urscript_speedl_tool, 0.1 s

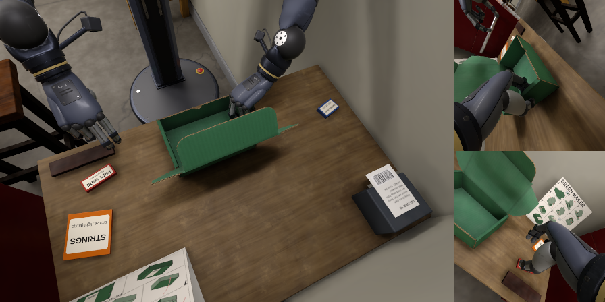R -241 476 248, 5 100 -8, 57 -9 -82, 51, tips 15 14 124, 24 80 125, 6 80 126, -10 40 66, -22 39 59. L 77 584 363, 10 97 -22, 91 0 41, 5, tips 14 -39 122, 23 -60 124, 6 -59 124, -10 -43 56, -22 -42 51. Base. Camera 631, 4 92 39, 100 -5 0

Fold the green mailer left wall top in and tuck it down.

speedl(in_tool([0.000, 0.000, 0.000, 0.00, 0.00, 0.00]), a=5) # right
rq_move(118) # right
set_thumb([0.000, 0.000, 0.000]) # right
set_index([0.000, 0.000, 0.000]) # right
set_middle([0.000, 0.000, 0.000]) # right
set_ring([0.000, 0.000, 0.000]) # right
set_little([0.000, 0.000, 0.000]) # right
speedl(in_tool([0.000, 0.000, 0.000, 0.00, 0.00, 0.00]), a=5) # left
rq_move(254) # left
set_thumb([0.003, -0.025, -0.010]) # left
set_index([0.000, 0.000, 0.000]) # left
set_middle([0.000, 0.011, -0.002]) # left
set_ring([0.000, 0.000, 0.000]) # left
set_little([0.000, 0.000, 0.000]) # left
set_base([0.223, -0.002, -0.19])
